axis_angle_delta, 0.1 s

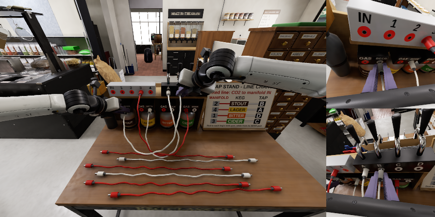R 628 -84 292, 70 24 -67, -1 -94 -34, 16. L 634 204 183, 70 -27 -66, -4 -94 34, 16. Base. Head 0 35. Camera 156 0 534, 82 0 -57, 0 -100 0

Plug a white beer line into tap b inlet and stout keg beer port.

right position: 0.7 0.0 0.1; rotation: 0.08 -0.98 -0.20 0.7; gripper: 0.0
left position: 0.6 0.1 0.0; rotation: 0.03 -0.85 0.52 0.3; gripper: 0.0
base: 0.0 0.0 0.0
